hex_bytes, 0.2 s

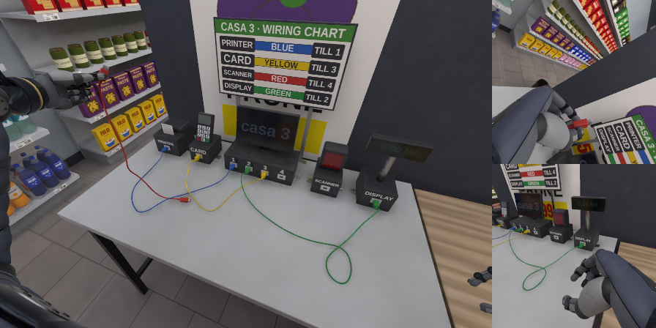R 454 453 153, -62 76 21, 21 -10 97, 15, tips 14 26 124, 15 68 125, 7 43 74, -10 40 66, -21 39 59. L -352 169 527, 72 7 69, 68 -27 -68, 1, tips 16 -34 124, 17 -55 126, 7 -45 63, -10 -43 56, -22 -42 51. Base. Head 22 40. Camera 631, 0 64 77, 100 0 0

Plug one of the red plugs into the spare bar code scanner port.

800800800800800800D8B800800800800800800800800800800800800800800800A5F82F7F476989E73CFFA8067CB7E480783F7E7800800800800800800800800800800800800800800
